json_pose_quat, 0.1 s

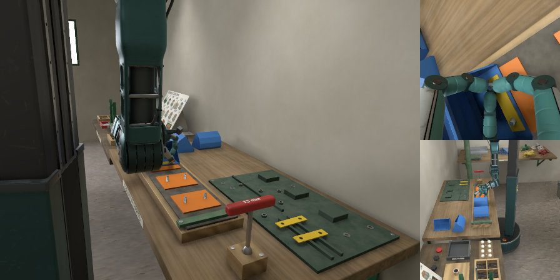R 162 405 916, 46 39 -80, -61 -51 -60, 10, tips 0 -13 136, 12 7 136, -12 7 136. Base. Camera 107 -558 1242, 20 95 -26, 98 -19 4
{"arm": {"position": [0.162, 0.405, 0.916], "rotation": [0.289, -0.858, 0.403, -0.135], "gripper": 0.010, "thumb": [0.000, -0.013, 0.136], "index": [0.012, 0.007, 0.136], "middle": [-0.012, 0.007, 0.136]}, "base": [0.000, 0.000, 0.000]}

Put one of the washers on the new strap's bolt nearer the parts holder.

{"arm": {"position": [0.158, 0.405, 0.909], "rotation": [0.288, -0.858, 0.403, -0.134], "gripper": 0.006, "thumb": [0.000, -0.012, 0.136], "index": [0.010, 0.006, 0.134], "middle": [-0.010, 0.006, 0.134]}}
